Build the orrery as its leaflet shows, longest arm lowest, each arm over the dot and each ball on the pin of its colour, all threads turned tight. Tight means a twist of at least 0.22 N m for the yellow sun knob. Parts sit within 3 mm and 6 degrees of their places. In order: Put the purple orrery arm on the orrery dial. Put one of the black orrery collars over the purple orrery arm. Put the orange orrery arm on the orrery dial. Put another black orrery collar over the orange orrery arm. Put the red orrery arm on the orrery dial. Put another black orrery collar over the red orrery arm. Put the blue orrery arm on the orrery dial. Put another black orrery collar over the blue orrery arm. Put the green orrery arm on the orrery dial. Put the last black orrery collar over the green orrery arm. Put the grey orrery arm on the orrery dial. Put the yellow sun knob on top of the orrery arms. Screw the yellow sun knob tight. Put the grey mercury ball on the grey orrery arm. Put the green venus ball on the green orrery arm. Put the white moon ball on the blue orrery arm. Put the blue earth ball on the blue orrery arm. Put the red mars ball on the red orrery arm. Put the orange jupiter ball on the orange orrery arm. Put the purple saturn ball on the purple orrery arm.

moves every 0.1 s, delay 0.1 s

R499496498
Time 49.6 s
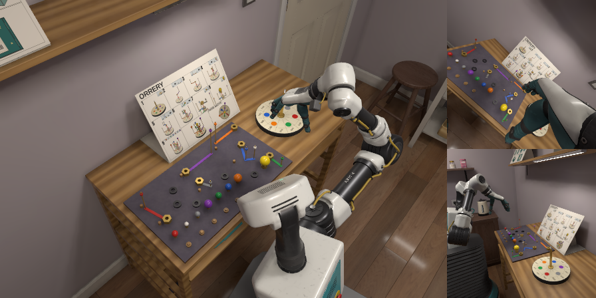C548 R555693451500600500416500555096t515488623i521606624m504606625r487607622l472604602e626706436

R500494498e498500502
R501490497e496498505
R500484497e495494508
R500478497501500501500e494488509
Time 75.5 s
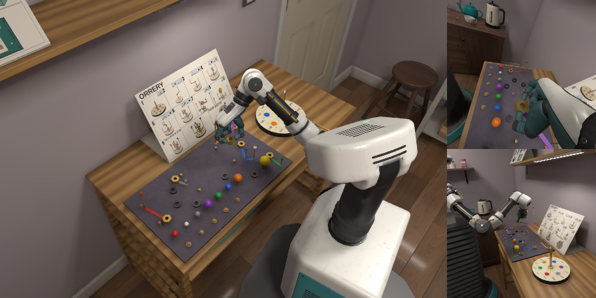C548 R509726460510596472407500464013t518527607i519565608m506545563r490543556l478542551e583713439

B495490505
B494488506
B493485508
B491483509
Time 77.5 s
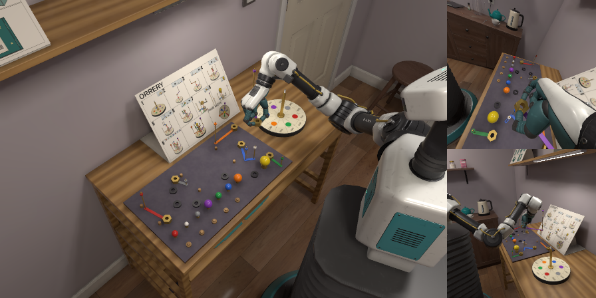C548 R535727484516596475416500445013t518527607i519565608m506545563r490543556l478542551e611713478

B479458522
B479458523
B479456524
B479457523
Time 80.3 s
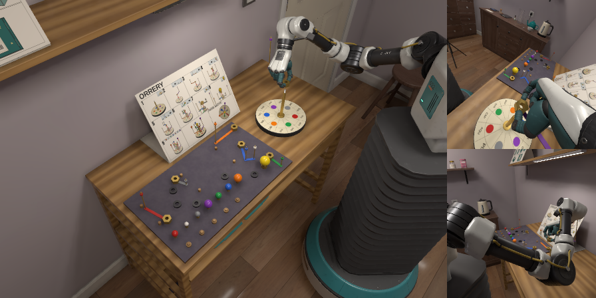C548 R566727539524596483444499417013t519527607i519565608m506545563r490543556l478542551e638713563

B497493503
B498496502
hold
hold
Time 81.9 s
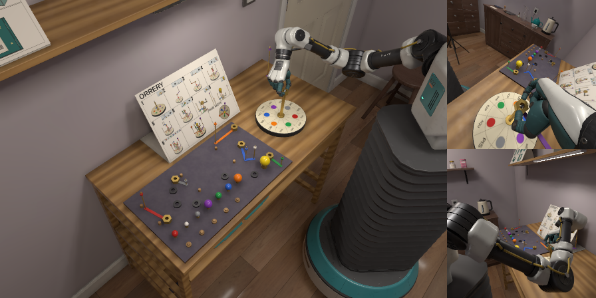C548 R567740541525596485446500416013t519527607i519565608m506545563r490543556l478542551e641718562

R501532498
R501536498
R501537498
R501536498
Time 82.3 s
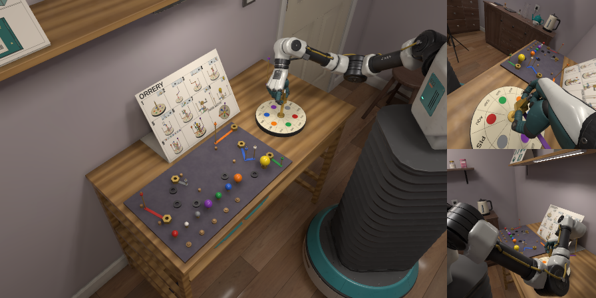C548 R567752541525596484446500416013t519527607i519565608m506545563r490543556l478542551e642723559

R501533498
R501525497
R501516497t501521489i502481490
R501506498
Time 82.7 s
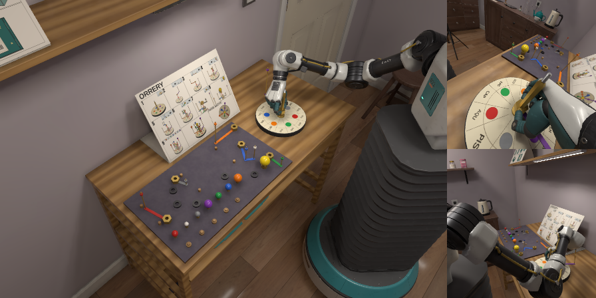C548 R567766541525596484446500416013t519527607i519565608m506545563r490543556l478542551e643727554

R501501497
hold
hold
R501498497500502500500
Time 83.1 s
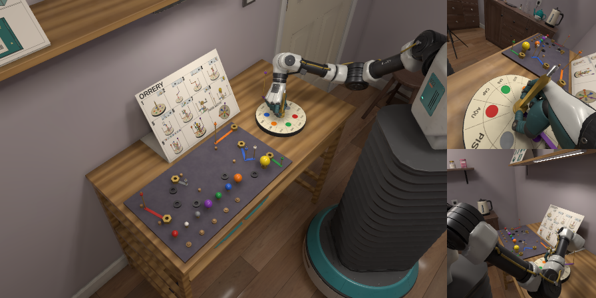C548 R567768541524596485446500416013t518527607i521565609m506545563r490543556l478542551e643727554

R501498497500505500500
R501498497499506500500
R501498497499505500500
hold
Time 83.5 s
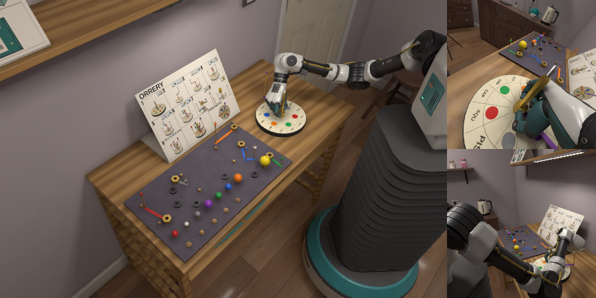C548 R567768541524596483441500419013t518527607i521565609m506545563r490543556l478542551e645727555

R501498497500501500500
hold
hold
R501498497500501500500
R501498497500502500500
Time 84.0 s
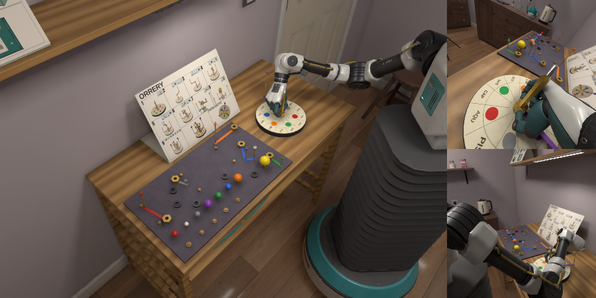C548 R567768541523596483440500420013t518527607i521565609m506545563r490543556l478542551e646727555

hold
hold
R501498499
hold
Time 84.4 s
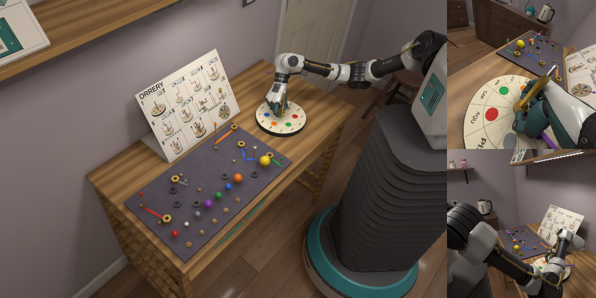C548 R567768541523596482438500421013t518527607i521565609m506545563r490543556l478542551e646728555

hold
hold
R501498499t503520489i500480488
hold
hold
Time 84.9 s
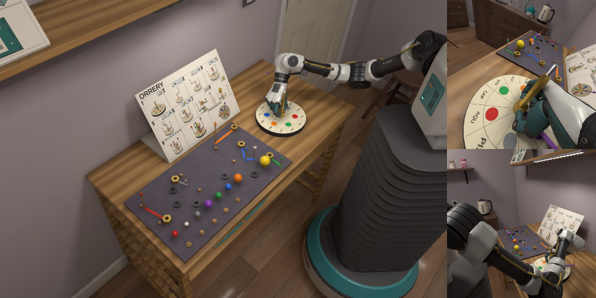C548 R567768541523596482438500421013t518527607i521565609m506545563r490543556l478542551e646727556

hold
Rt503520490
Rt501510496i500490496
Rt500499500i500500501
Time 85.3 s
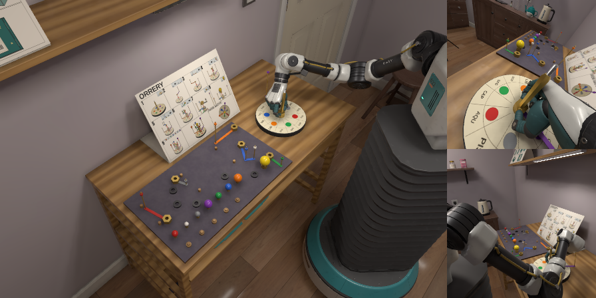C548 R567768541523596482438500421013t519527607i520565609m506545563r490543556l478542551e646727556

Rt499497500i500502500
Rt499495500i500505500
Rt499494499i499507498m500499503r500498502l500499502
Rt499497499i497506499m500499506r500499504l500499503
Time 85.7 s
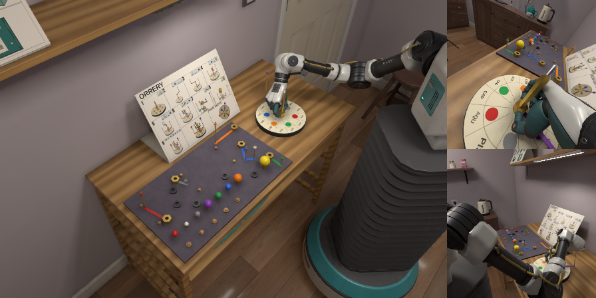C548 R567768541523596482438500421017t518524607i520567609m506545563r490543556l478542551e646727556

Rt499500499i497502499r500497504l501498506
Rm500500506r500499506l500499504
R501493499m500500506r500499503l500500503
R501485497r500500502l500500502
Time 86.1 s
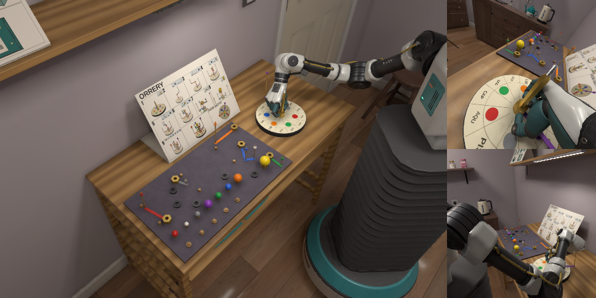C548 R567768541523596482438500421021t517522606i517572608m506544569r490540561l478540556e646727556

R501474497m500500503r500500502
R501463498
R501453499r500500502l501500501
R501446499r500500502
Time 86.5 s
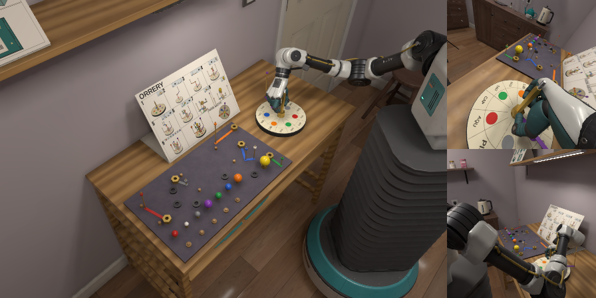C548 R567759541523596482438500421021t517522606i517572608m506544574r490540564l478540558e646725559

R500444499500501500500
R499445498l500499501
R494454494499503499500
R488466490499506499500t500499500i499501500
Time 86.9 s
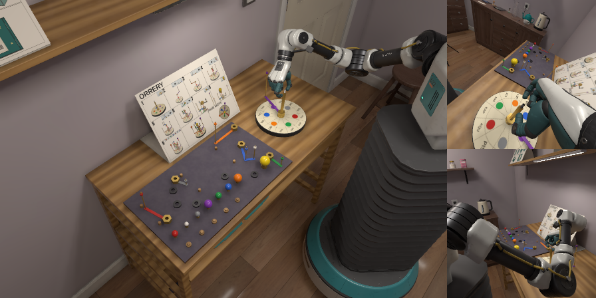C548 R566738541523596482438500422021t517522606i517572608m506544574r490540566l479540559e644717565

R481481484498509499500
R474496479498512498500
R468510475498515498500t500499500i500501500
R464518472498517498500
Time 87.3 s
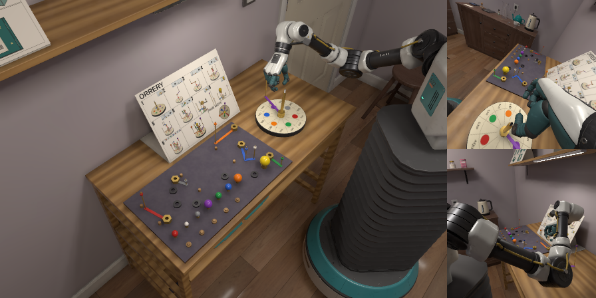C548 R559729535522595477429500430022t516522606i517572608m506544574r490540566l478539559e636718559

R466521472498516498500
R470519475498514499500
R477516481498512500500
R484511487499509500500
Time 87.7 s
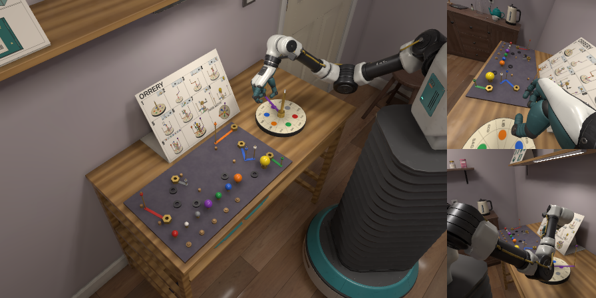C548 R545737524520593469415501447023t517521606i517573608m506544574r490540566l478539559e627724543

R491506493500505500500
hold
R500499498
hold
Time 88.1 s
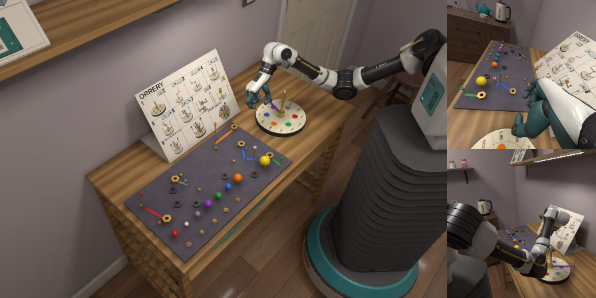C548 R540741520518593467411500454023t517521606i517573608m506544574r490540566l478539559e625725537

hold
hold
B504501502
B511504506
B517507509
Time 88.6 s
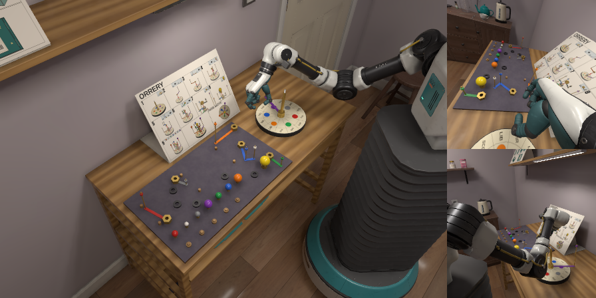C548 R540740520517593467411500454023t517521606i517573608m506544574r490540566l478539559e625725537

B524509513
B530511516
B535513518
B539514521
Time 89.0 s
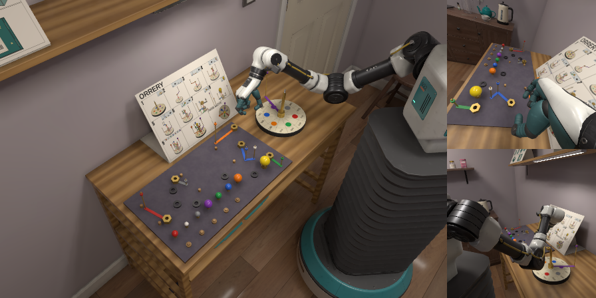C548 R528740510519593468413500451023t517521606i517573608m506544574r490540566l478539559e612725530

B542516523
B544517524
B547518525
B547518525
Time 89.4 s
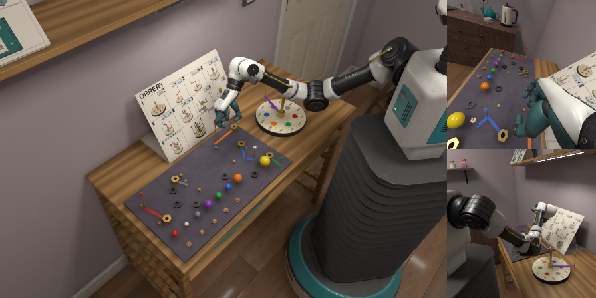C548 R507741492521593469417500445023t517521606i517573608m506544574r490540566l478539559e590725517

B545517524
B544517524
B541515522
B537514520
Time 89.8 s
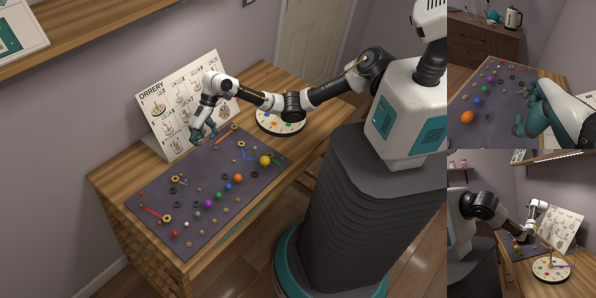C548 R485741470523593471421500439023t517521606i517573608m506544574r490540566l478539559e567725502

B533512518
B528510515
B521508511
B514506508
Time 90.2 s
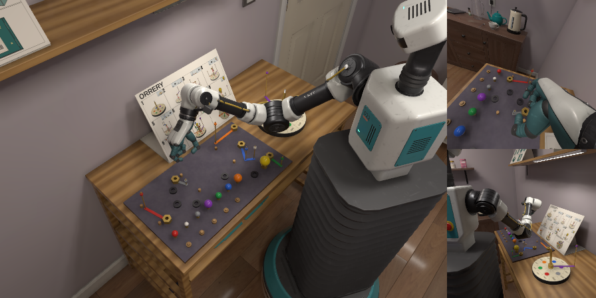C548 R471741453525593472425500434023t517521606i517573608m506544574r490540566l478539559e550725490

B508503504
hold
hold
hold
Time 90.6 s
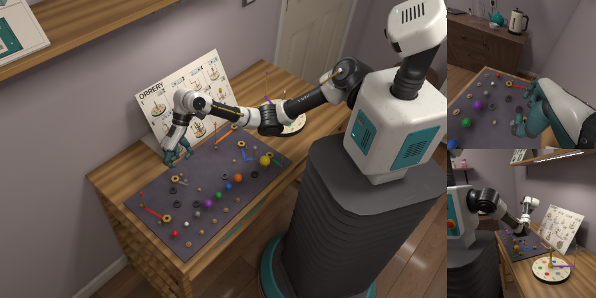C548 R467741448525593472426500433023t517521606i517573608m506544574r490540566l478539559e546725486

hold
hold
R499504495500501500500
R497510492500503500500
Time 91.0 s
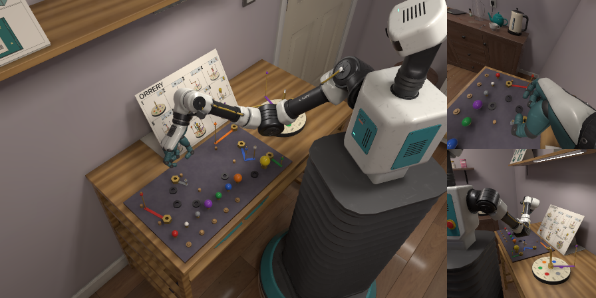C548 R467741448525593472426500433023t517521606i517573608m506544574r490540566l478539559e546725486

R494518487500504500500
R491524483500506500500
R489529479500507501500
R488532476501508501500
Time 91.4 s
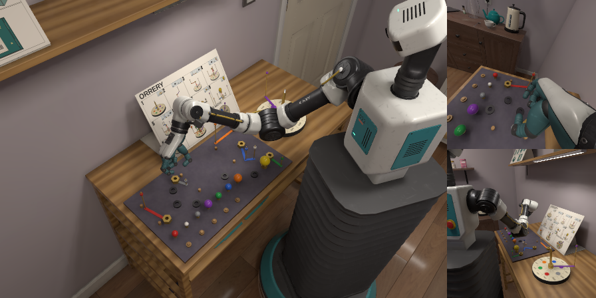C548 R464748443524592471422500437023t517521606i517573608m506544574r490540566l478539559e546727480

R489531478501507501500
R491525481500506501500
R494518487500505501500
R496511491
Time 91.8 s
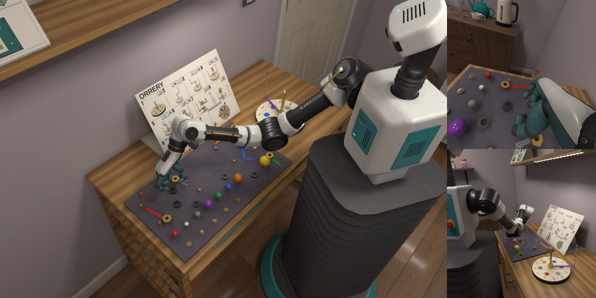C548 R459761435521593469416500445023t517521606i517573608m506544574r490540566l478539559e547728471

R498504495500502500500
hold
R501498499
hold
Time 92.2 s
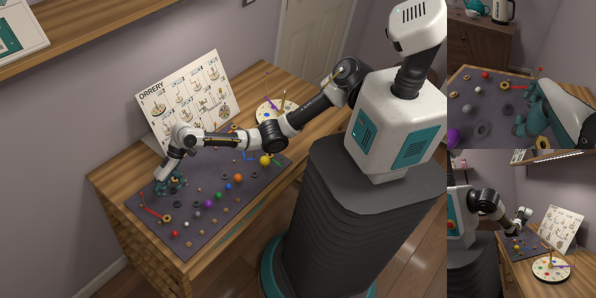C548 R458764432520593468415500448023t517521606i517573608m506544574r490540566l478539559e547728468

hold
R504502496
R506507491
R509511487
R510513486501500501500
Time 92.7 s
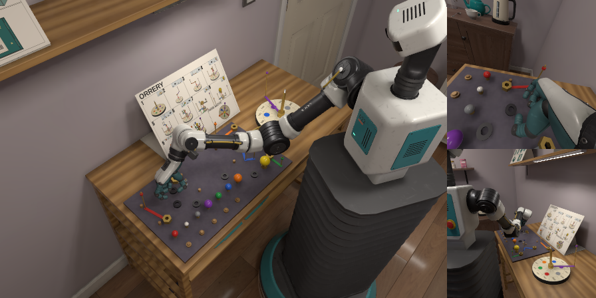C548 R459766430520593468415500448023t517521606i517573608m506544574r490540566l478539559e548729467

R509514489
R506512493
R503511497
R502509498
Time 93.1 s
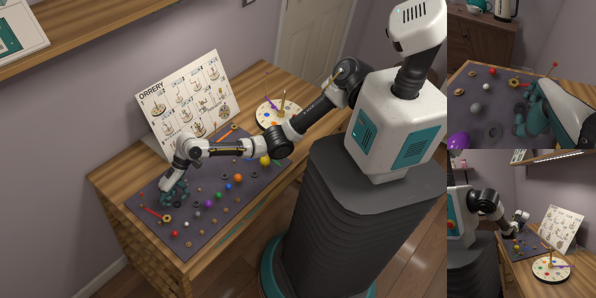C548 R462772427519593469415500448023t517521606i517573608m506544574r490540566l478539559e551731464

R501505499
hold
hold
Rt501505500i501495500
hold
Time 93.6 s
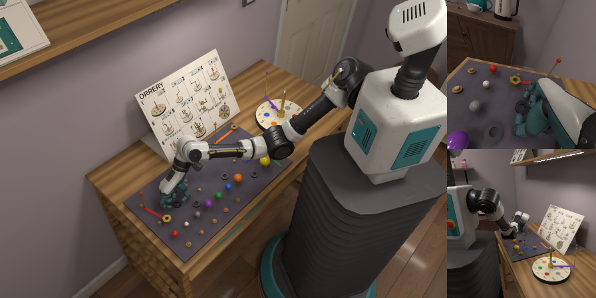C548 R462775426519593468415500448023t517521606i517573608m506544574r490540566l478539559e552731464

Ri500495500
Rt500502500i500495500
Ri501495500
Rt500502500i501495500
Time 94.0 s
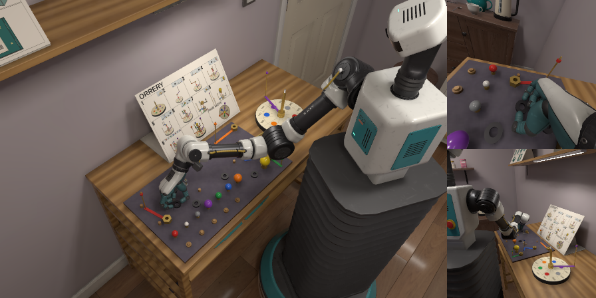C548 R462775427519593469415500448015t517526606i517567608m506544574r490540566l478539559e552731464

Rt500499500i500499500
Rt500501499i500498498m500500499r500500499l500500499
Rt500504498i500496497m500500497r500500497l501500497
hold
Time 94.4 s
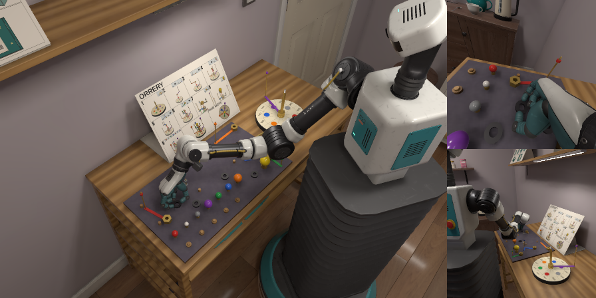C548 R462775426519593468415500448014t517525606i518565608m506544574r490540566l478539559e552731464

Rt500506498i501494498m500500497r500500497
Rm500500497r500500497l501501498
Ri501493498m500500497l501501498
Rt500502499i501495498m500500497r500500497l500500498
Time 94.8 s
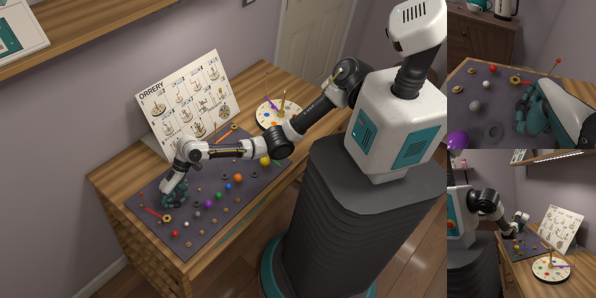C548 R462775427519593469415500448013t518527606i517566608m506544570r490540562l479539556e552731464

Rt500501499i501496499m500500497l500500498
Rr500501498
R501494499l500501499
R501485499r499502500l500501500
R503473503500501500500
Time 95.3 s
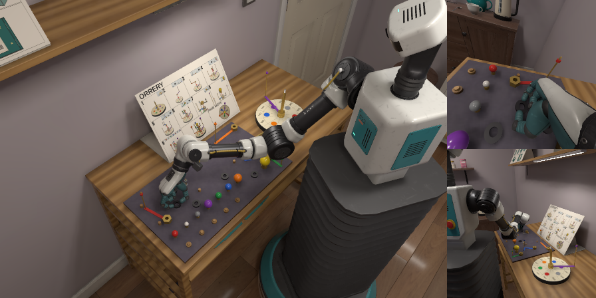C548 R462774427519593469415500448013t518527606i518565608m506544566r491541559l479540553e552731464

R507464509500502500500
R513459518500504500500
R519458527500506500500t499502499i500495498
R523458533500507500500t499503499r500500499
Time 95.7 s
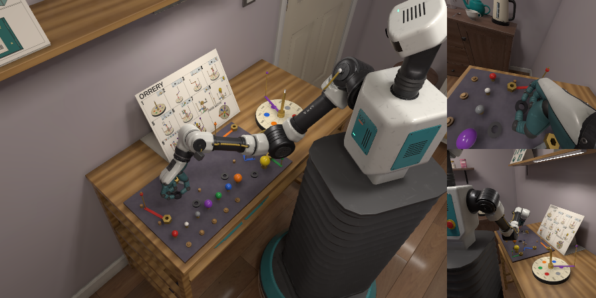C548 R464762430518593468413500451013t518527606i518565608m506544566r490542559l479541554e554733467

R525458536500508499500i501494497m500501499r500501498l500500499
R524459536500508499500t500504498m500501498l500501498
R524459536500508499500t500505497i501493497m500501498r500501498
R523461533499508499500m500500498r500501498
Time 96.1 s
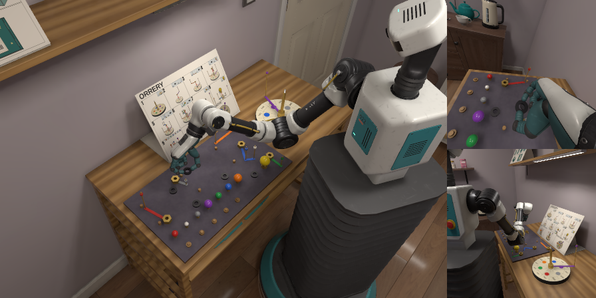C548 R473745445514593466408500461013t517527607i518565608m506545565r490542558l478541553e559736483

R521465530499507499500l500500499
R517471524500505500500m500500499
R512479516500503500500
R508487508500502499500t500503498i501495498
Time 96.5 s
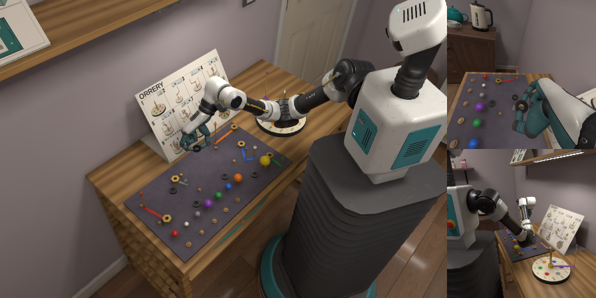C548 R481731457510593465404499470013t517527607i517565608m506545563r490543556l478542551e563731504

Rt500501499i501496499m500500501r500500501l501500501
R501498500m500500502r500499502
Rm500499503l501499502
Rr500499502
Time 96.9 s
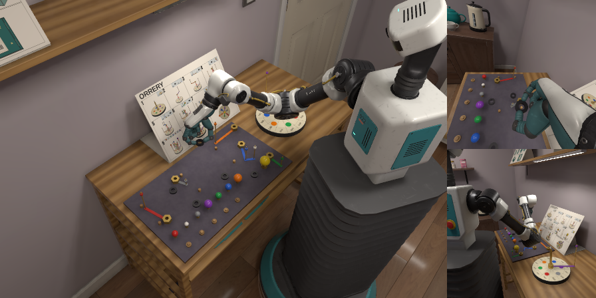C548 R483728459511593464404500472013t518527607i518565608m506545564r490543557l478542552e563728509

R501498499
hold
B500500497
B498501490
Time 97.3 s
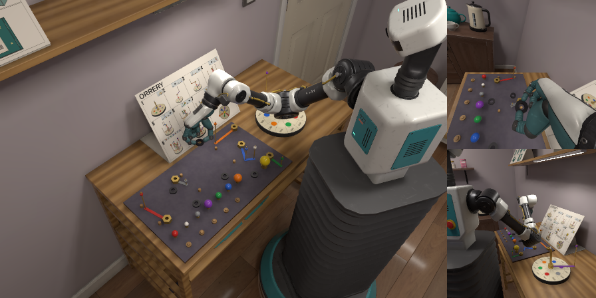C548 R483728460511593464404500472013t518527607i518565608m506544566r490542559l479541553e563728509

B495502479
B493502467
B491503456
B488504447
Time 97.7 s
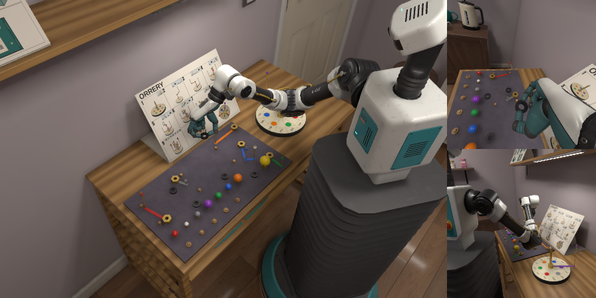C548 R488728470508593464402500480013t518527607i518565608m506544566r490542559l479541553e570728513

B487505440
B486506433
B485506427
B484506424
